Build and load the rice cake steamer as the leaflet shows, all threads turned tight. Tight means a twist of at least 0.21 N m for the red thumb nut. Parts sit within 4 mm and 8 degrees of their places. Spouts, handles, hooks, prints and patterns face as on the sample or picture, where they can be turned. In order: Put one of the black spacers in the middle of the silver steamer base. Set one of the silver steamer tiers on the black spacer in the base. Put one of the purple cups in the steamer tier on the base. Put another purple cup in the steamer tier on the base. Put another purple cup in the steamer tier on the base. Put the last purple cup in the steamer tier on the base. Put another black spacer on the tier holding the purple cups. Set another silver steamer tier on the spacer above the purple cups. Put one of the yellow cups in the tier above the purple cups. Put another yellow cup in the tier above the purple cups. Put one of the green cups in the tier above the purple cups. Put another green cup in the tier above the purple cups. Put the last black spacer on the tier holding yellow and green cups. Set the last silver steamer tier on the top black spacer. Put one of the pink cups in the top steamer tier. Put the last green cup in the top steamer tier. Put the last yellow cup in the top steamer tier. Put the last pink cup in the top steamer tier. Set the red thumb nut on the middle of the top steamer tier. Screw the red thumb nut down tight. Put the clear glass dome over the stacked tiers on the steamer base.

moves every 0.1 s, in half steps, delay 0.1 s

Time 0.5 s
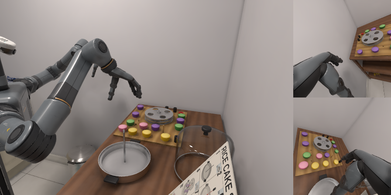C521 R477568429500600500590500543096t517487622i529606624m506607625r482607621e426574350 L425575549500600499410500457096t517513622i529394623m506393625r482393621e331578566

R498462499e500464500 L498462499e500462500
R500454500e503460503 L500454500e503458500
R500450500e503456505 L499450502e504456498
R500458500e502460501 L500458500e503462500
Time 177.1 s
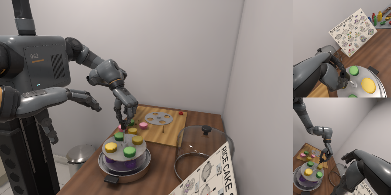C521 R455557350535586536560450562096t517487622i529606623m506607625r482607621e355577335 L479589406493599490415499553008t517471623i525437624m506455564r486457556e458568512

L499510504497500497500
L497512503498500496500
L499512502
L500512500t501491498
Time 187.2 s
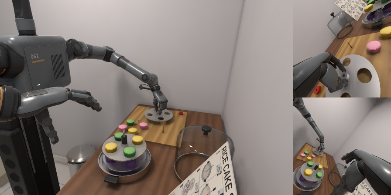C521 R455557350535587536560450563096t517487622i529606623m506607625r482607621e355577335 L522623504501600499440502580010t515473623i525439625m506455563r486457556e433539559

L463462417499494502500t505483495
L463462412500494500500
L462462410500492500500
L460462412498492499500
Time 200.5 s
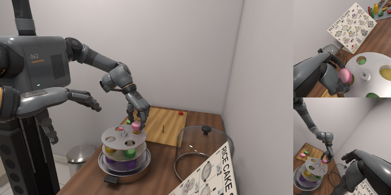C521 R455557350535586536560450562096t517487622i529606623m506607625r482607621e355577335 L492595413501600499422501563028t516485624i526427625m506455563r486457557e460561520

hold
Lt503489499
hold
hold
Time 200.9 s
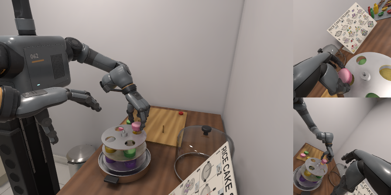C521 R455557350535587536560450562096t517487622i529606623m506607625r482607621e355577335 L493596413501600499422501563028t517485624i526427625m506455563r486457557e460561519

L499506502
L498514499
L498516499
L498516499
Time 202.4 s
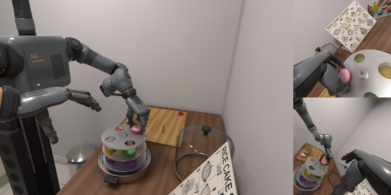C521 R455557350535587536560450562096t517487622i529606623m506607625r482607621e355577335 L492600413501600499422501563031t517487624i526425625m506455563r486457557e459563519

Lt500506500i501491500m500501504r500501504
Lt500504500i501492500m500502507r500502506
Lt500501500m500502507r500502507
Lm500500506r500501505
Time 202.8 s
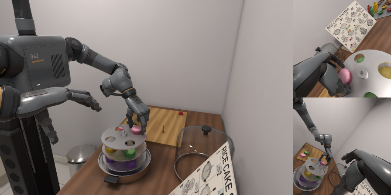C521 R455557350535587536560450562096t517487622i529606623m506607625r482607621e355577335 L492600413501600499422501563039t517492624i527417625m506456567r487459560e459563519

Lm500499505r500500503
Lr500500502
hold
hold
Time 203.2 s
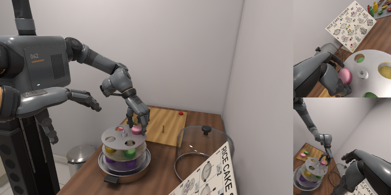C521 R455557350535587536560450562096t517487622i529606623m506607625r482607621e355577335 L492600413501600499422501563039t517492624i527416625m506456574r487460566e459563519

L499488502
L498466506
L496454523500506500500
L493458547500514500500
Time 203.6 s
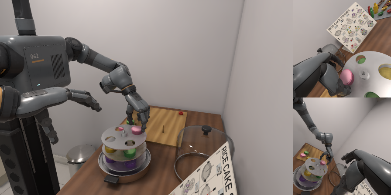C521 R455557350535586536560450562096t517487622i529606623m506607625r482607621e355577335 L492594415501600499423501564039t517492624i527416625m506456575r487460566e460560522

L488480572500522500500
L485506590500528500500
L485524599500530500500e443454601
L485530599502532501500
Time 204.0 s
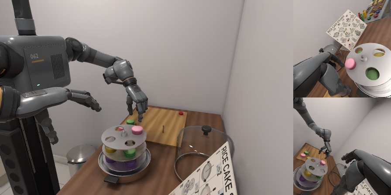C521 R455557350535586536560450562096t517487622i529606623m506607625r482607621e355577335 L490593431501600499435502576039t517492624i527416625m506456575r487460566e454556536

L485532599502532501500
L484532597500530503500
L484532597499530502500
L485532599500532500500
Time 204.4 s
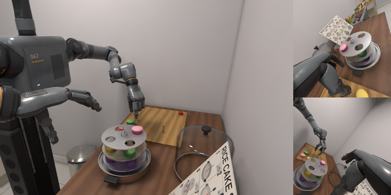C521 R455557350535586536560450562096t517487622i529606623m506607625r482607621e355577335 L486601455501600498457502590039t517492624i527416625m506456575r487460566e436537558

L487532600502532501500
L487532600502532501500
L486538592502530501500
L488548583502526501500
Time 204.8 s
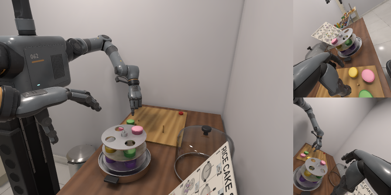C521 R455557350535586536560450562096t517487622i529606623m506607625r482607621e355577335 L484607474501600498477502597039t517492624i527416625m506456575r487460566e429524562

L490552560502520501500
L495550533502512501500
L498538511
L499518502
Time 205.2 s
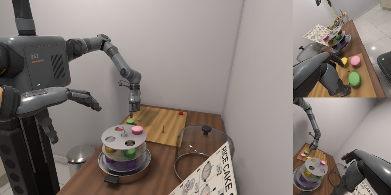C521 R455557350535587536560450562096t517487622i529606623m506607625r482607621e355577335 L482618485500600499489501599039t517492624i527416625m506456575r487460566e427523562

L500504500500500500500
hold
hold
hold
L491514498
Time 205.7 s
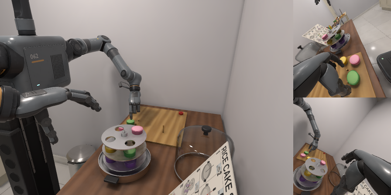C521 R455557350535587536560450562096t517487622i529606623m506607625r482607621e355577335 L482620485500600499489501599039t517492624i527416625m506456575r487460566e427525562

L483528495
L484538497
L490542499
L494536500
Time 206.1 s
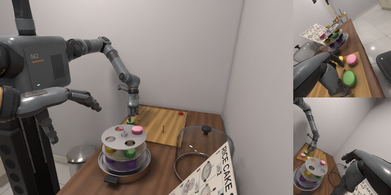C521 R455557350535587536560450562096t517487622i529606623m506607625r482607621e355577335 L480625485500600499489501599039t517492624i527416625m506456575r487460566e427528563

L499524502
L500512500
hold
L500500500
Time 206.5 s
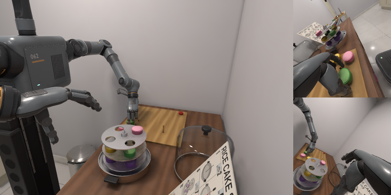C521 R455557350535587536560450562096t517487622i529606623m506607625r482607621e355577335 L479631485500600499489501599039t517492624i527416625m506456575r487460566e428532562

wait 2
Lt500496500i500505500
hold
Li500505500
Lt500497500i500505500
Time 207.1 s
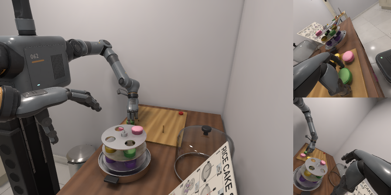C521 R455557350535587536560450562096t517487622i529606623m506607625r482607621e355577335 L479631485500600499489501599035t517489624i527420625m506456575r487460566e428532562

Li500505500
Lt500497500i500505500
Lt500496500i500506500
Lt500498500i500503500
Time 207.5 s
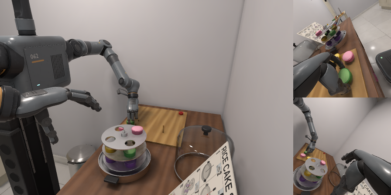C521 R455557350535587536560450562096t517487622i529606623m506607625r482607621e355577335 L479631485500600499489501599030t517487624i526425625m506456575r487460566e428532562

Lt501494500i500506499m500500499r500500499
Lt501490499i499509498m500500497r500500497
L498488499t501489499i499509498
L500464497t501487499i499511498m500500497r500500497
L502438491500498500500m500500497r500500497
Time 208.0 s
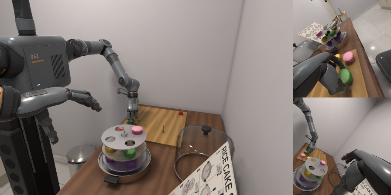C521 R455557350535587536560450562096t517487622i529606623m506607625r482607621e355577335 L479629485500600499489501599028t516485624i526427625m506456572r487460564e428531562

L504416477500494500500m500500497r500500497
L509408460500492500500m500500497r500500497
L513414442500488500500
L518430425500482500500i499512497m500500497r500499497
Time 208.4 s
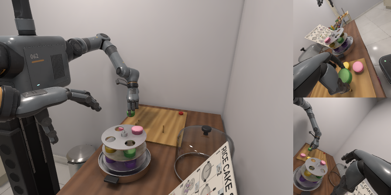C521 R455557350535586536560450562096t517487622i529606623m506607625r482607621e355577335 L481608477500600499483501598027t516485624i526426625m506456568r487460559e427521562

L523448411500480500500e540536485
Re500500500 L525462402499478502500t503489498m500500497e551560478
L520472398497476500500i499511498r500499499
L513476397498474499500
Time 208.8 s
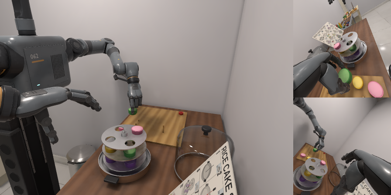C521 R455557350535587536560450562096t517487622i529606623m506607625r482607621e355577335 L485600459500600499469501595028t516485624i526427625m506456565r487459557e434528559

L505474395498472499500
L495474394498472499500
L485474396498472499500
L475474401500472500500
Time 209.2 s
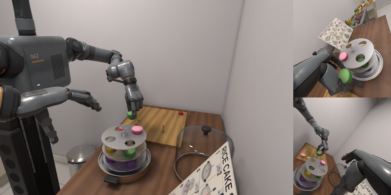C521 R455557350535587536560450563096t517487622i529606623m506607625r482607621e355577335 L484594433500600499448501586027t517485623i526427625m506456564r487458557e451550543

L465472403500472500500
L457472404498472499500e550536398
L449474407498472499500e544526392
L448482417500474500500
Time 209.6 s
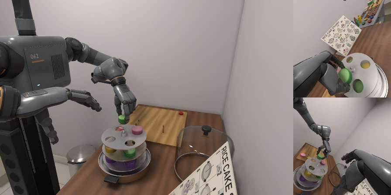C521 R455557350535587536560450563096t517487622i529606623m506607625r482607621e355577335 L475588412501600499431501573027t517485623i526427625m506456564r487458557e461559520

L453494427500476500500
L462514446498482499500
L480534472
L492536491500498500500
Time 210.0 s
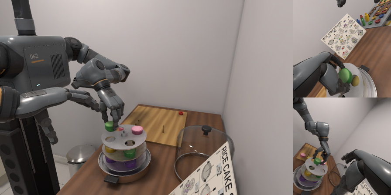C521 R455557350535587536560450562096t517487622i529606623m506607625r482607621e355577335 L467589400501600499423502563027t517485623i526427625m506456564r487458557e464562505

L498524499
L500516500499500502500
L500510500
L500506500
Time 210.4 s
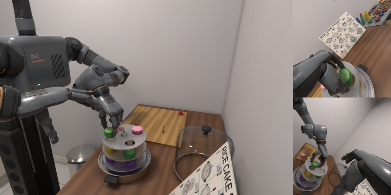C521 R455557350535587536560450563096t517487622i529606623m506607625r482607621e355577335 L467594399501600499422501563027t517485623i526427625m506456564r487458557e462565504

L500504500
L499504502
hold
L500502500
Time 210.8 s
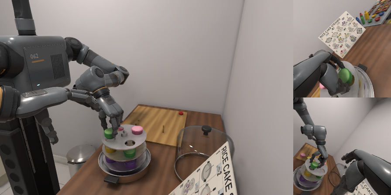C521 R455557350535587536560450562096t517487622i529606623m506607625r482607621e355577335 L467595399501600499422501563027t517485623i526427625m506456564r487458557e462565505

hold
L500500500
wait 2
L497506500
L496512502
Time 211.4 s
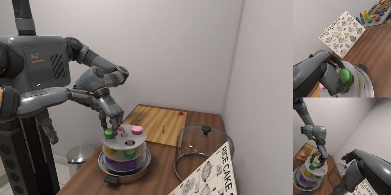C521 R455557350535587536560450562096t517487622i529606623m506607625r482607621e355577335 L467596399501600499422501563027t517485623i526427625m506456564r487458557e462566505

L497516500
L499516502
L499514502
L500510500
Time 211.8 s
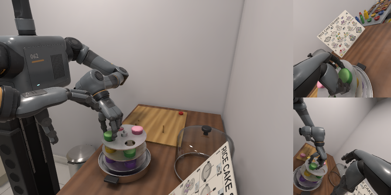C521 R455557350535587536560450562096t517487622i529606623m506607625r482607621e355577335 L466599399501600499422501563027t517485623i526427625m506456564r487458557e461567505

hold
Lt501488499m500499499r500499500
hold
hold
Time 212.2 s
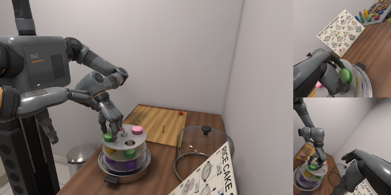C521 R455557350535587536560450562096t517487622i529606623m506607625r482607621e355577335 L466600399501600499422501563028t516485623i526427625m506455564r486457557e461567505

Lt501494499i500506499
Lt501500500i500501500m500501501r500501500
Lt501501500i500499500
Lt500501500i500498500
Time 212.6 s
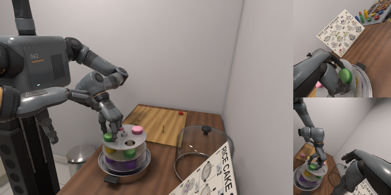C521 R455557350535587536560450562096t517487622i529606623m506607625r482607621e355577335 L466600399501600499422501563030t517487623i526425625m506456564r486458557e461567505

Lt500502500i500498500
Lt500503500i500498500
Lt500506500i501492500m500500504r500501504
Lt500504500m500500506r500502506
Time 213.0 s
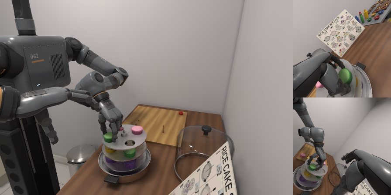C521 R455557350535587536560450562096t517487622i529606623m506607625r482607621e355577335 L466600399501600499422501563035t517490623i526421625m506456565r487458558e461567505

Lt500502500m500501507r500502506
Lm500500506r500501505
Lm500500504r500500504
hold
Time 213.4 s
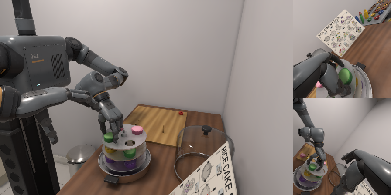C521 R455557350535587536560450562096t517487622i529606623m506607625r482607621e355577335 L466600399501600499422501563039t516492623i527416625m506456573r487460565e461567505

Lm500500501
Lm500500501r500500501
L502488501e507490501
L502464504e513482501
L511450518500504500500
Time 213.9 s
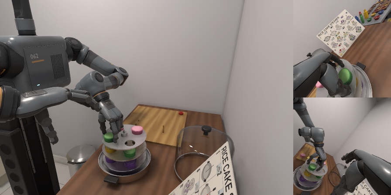C521 R455557350535587536560450562096t517487622i529606623m506607625r482607621e355577335 L466598400501600499422501563039t516492623i527416625m506456575r487460567e462565505

L522450538499508502500
L537466561497512503500
L546494581496518505500
L549512593496520507500
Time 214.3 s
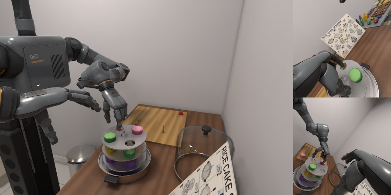C521 R455557350535586536560450562096t517487622i529606623m506607625r482607621e355577335 L472589409499600497427501568039t516492623i527416625m506456575r487460567e460560521

L547516598496520507500
L542516598496520507500e450448605
L535516600498520506500e447438594
L531516601498520506500e443436583
